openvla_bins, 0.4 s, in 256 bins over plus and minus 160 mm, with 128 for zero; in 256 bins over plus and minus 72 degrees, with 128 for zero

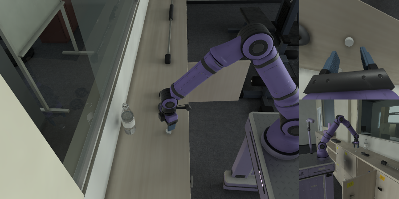R 95 122 1193, 4 68 74, 41 66 -63, 58. Camera 2023, -6 -68 -73

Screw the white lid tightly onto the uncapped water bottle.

128 130 131 128 129 127 157
